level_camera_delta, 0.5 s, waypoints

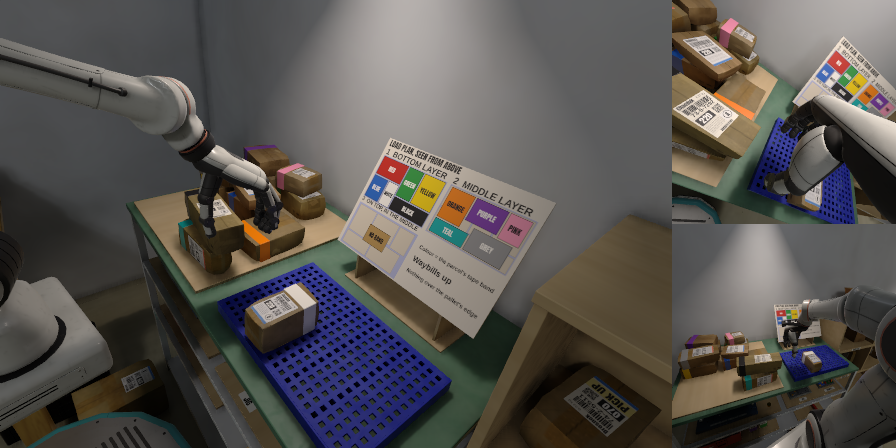R -185 422 686, -5 100 -4, 81 7 58, 88, tips 21 12 177, 30 121 178, 5 121 178, -18 122 173, -39 125 155. Base. Camera 625, 4 51 86, 100 -8 0

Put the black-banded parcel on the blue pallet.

R396502647503505495501t500500500i500500500m500500500r500499500 B500500500
